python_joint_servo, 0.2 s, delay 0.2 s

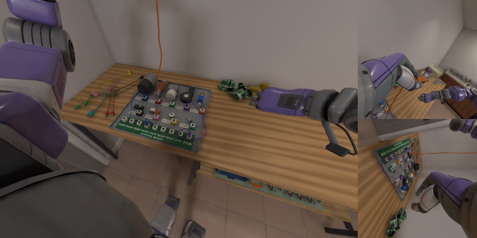R joints 118 57 -113 124 -115 22 149, 472 -73 1122, 74 11 -67, -16 99 -2, 13, tips 15 27 124, 15 67 125, 6 44 74, -10 40 66. L joints 93 54 -15 92 113 -89 52, 395 216 1485, -15 -86 -49, -96 25 -14, 3, tips 15 -34 125, 15 -60 126, 7 -44 66, -10 -42 59. Torso joints 518. Base. Head 28 52. Camera 95 36 1406, 54 29 -79, 47 -88 0
right.servo_j([2.056, 0.991, -1.978, 2.167, -2.013, 0.387, 2.594])
right.gripper.move(0.013)
right.move_thumb(0.015, 0.027, 0.124)
right.move_index(0.015, 0.067, 0.125)
right.move_middle(0.006, 0.044, 0.074)
right.move_ring(-0.010, 0.040, 0.066)
left.servo_j([1.631, 0.948, -0.259, 1.604, 1.968, -1.556, 0.912])
left.gripper.move(0.003)
left.move_thumb(0.015, -0.034, 0.125)
left.move_index(0.015, -0.060, 0.126)
left.move_middle(0.007, -0.044, 0.066)
left.move_ring(-0.010, -0.042, 0.059)
torso.move(0.518)
base.move(0.000, 0.000, 0.000)
head.move(0.488, 0.911)

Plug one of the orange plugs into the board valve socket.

right.servo_j([2.056, 0.992, -1.978, 2.168, -2.015, 0.388, 2.596])
right.move_middle(0.006, 0.043, 0.074)
left.servo_j([1.632, 0.949, -0.258, 1.606, 1.968, -1.556, 0.913])
left.gripper.move(0.000)
left.move_thumb(0.016, -0.042, 0.123)
left.move_index(0.017, -0.052, 0.124)
left.move_ring(-0.010, -0.042, 0.058)
base.move(-0.004, -0.063, -0.032)
head.move(0.487, 0.911)
